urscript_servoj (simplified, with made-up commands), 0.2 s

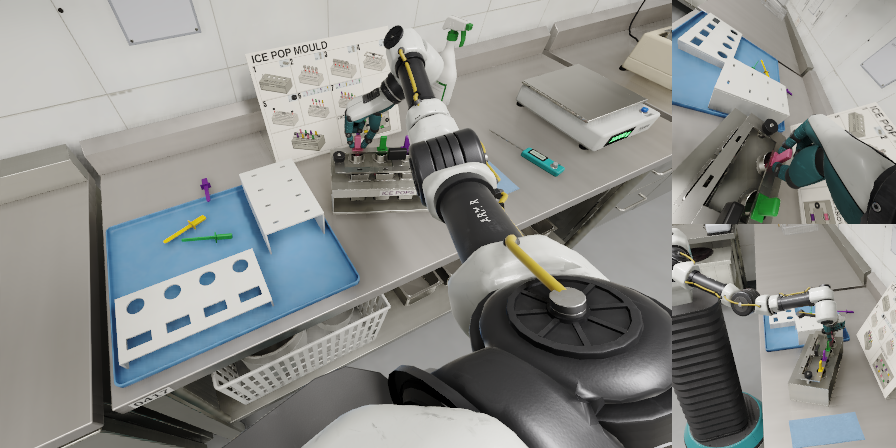R joints 58 37 40 61 -95 -78, 557 -473 1042, 7 7 -100, 55 83 9, 4, tips 16 33 124, 16 60 126, 7 44 68, -10 41 60, -21 41 54. Torso joints 457. Base. Head -35 52. Camera 54 -50 1553, 50 -36 -79, -58 -81 0
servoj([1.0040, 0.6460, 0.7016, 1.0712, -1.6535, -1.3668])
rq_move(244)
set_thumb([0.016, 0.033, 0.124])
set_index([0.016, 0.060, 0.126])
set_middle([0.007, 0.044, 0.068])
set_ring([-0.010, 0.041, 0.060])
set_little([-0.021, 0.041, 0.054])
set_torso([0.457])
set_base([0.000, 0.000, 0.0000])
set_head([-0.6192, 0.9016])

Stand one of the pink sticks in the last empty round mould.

servoj([0.9970, 0.6458, 0.6994, 1.0734, -1.6439, -1.3751])
rq_move(247)
set_middle([0.007, 0.044, 0.067])
set_ring([-0.011, 0.041, 0.060])
set_head([-0.6182, 0.8989])
